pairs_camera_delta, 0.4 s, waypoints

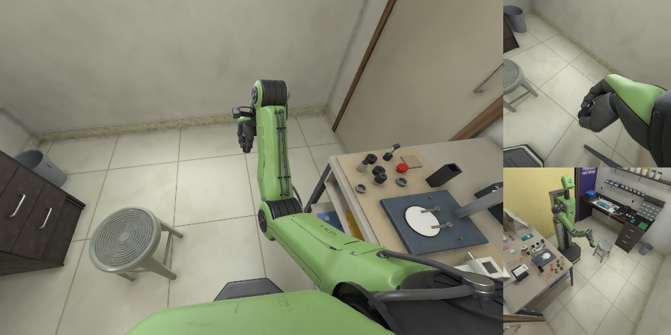R -17 -69 657, -5 80 60, -34 -57 74, 17, tips 15 31 124, 24 62 125, 6 64 125, -10 43 55. Base. Camera 604, 0 -58 -82

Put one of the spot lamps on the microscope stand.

position x=+0 y=+0 z=+1 rotation rx=-0.2 ry=+0.1 rz=+0.2 grip=-15 thumb thumb_x=+2 thumb_y=+18 thumb_z=-6 index index_x=-1 index_y=-10 index_z=-3 middle middle_x=+0 middle_y=-7 middle_z=-3 ring ring_x=+0 ring_y=-1 ring_z=+1 | base forward=+1 left=+0 turn_left=-5.1
